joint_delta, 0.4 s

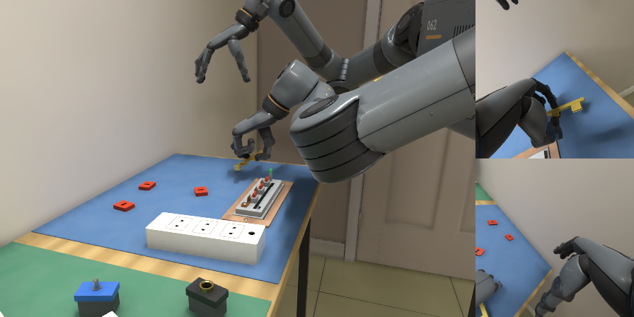R joints 24 60 -3 129 54 -97 41, 533 -289 228, 0 0 -100, 100 0 0, 96, tips 17 -13 122, 29 106 123, 6 107 125, -18 107 121. L joints 61 9 -77 100 23 -91 87, 458 -191 37, 0 -1 -100, -98 19 0, 6, tips 17 -30 107, 25 -60 109, 6 -44 68, -13 -40 60. Torso joints 586. Base. Camera 425 622 296, 8 -95 -30, -100 -8 -1

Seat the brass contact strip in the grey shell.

R500500498501499500501500 L539561539580559458500494t502495499i500506497m500500495r500499497 B500500500
